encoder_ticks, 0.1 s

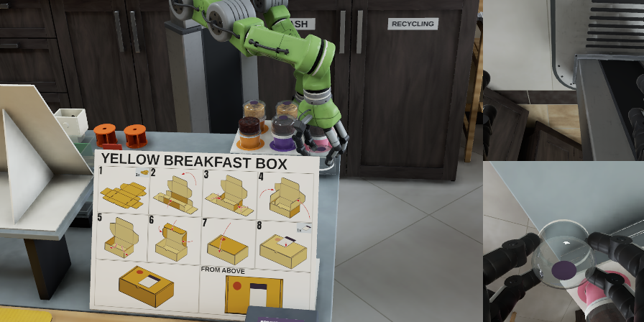R joints -2 19 53 22 147 119 -58, 602 -151 873, -4 12 -99, -94 -34 0, 41, tips 19 -28 146, 18 30 146, -18 29 146, -18 -28 146. L joints -8 -35 -8 102 156 88 -108, 77 189 598, -25 0 -97, 0 -100 0, 126, tips 18 74 147, 18 -74 147, -18 -74 147, -18 74 147. Torso joints 727. Base. Camera 1596 -1004 1604, -73 47 -50, 56 83 -5
2029,2260,2656,2300,3720,3399,1392,41,19,-28,146,18,30,146,-18,29,146,-18,-28,146,1957,1649,1958,3213,3828,3046,816,126,18,74,147,18,-74,147,-18,-74,147,-18,74,147,727,0,0,2048

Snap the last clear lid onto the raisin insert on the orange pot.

2030,2217,2745,2311,3658,3493,1440,27,19,-12,141,18,5,139,-18,6,139,-18,-5,139,1956,1650,1958,3212,3827,3047,816,126,18,74,147,18,-74,147,-18,-74,147,-18,74,147,727,0,0,2048
